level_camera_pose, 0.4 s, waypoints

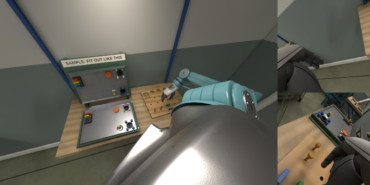R 211 547 449, -1 100 0, -95 -1 -31, 27, tips 15 18 124, 15 76 125, 6 44 74. L -447 379 -98, 0 100 0, 76 0 -65, 96, tips 15 12 123, 21 -106 124, 4 -106 125. Base. Head -50 46. Camera 634, 0 72 69, 100 0 0
R553637362499600500405499469027t500500500i500500500m500500500 L388595225500600500576500435096t500500500i500500500m500500500 B500500500 E500500

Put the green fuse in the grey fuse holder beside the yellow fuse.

R558641363500600500405500469027
